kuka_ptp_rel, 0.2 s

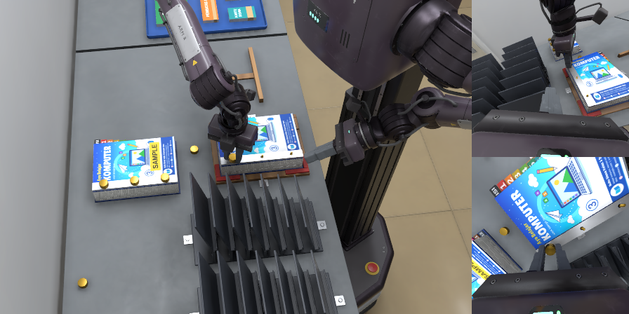R joints 53 36 -94 111 -75 -37 128, 289 -103 81, 0 0 -100, -54 84 0, 20. L joints -55 44 -51 130 37 1 150, 184 55 172, 75 -43 -51, -63 -69 -35, 0. Torso joints 877. Base. Camera 774 576 1252, -34 -47 -82, -81 58 0

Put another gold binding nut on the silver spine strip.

R: PTP_REL {A1 -2.34, A2 0.14, A3 2.79, A4 -0.32, A5 -1.49, A6 -1.01, A7 19.85}
R: GRIP(0.2)
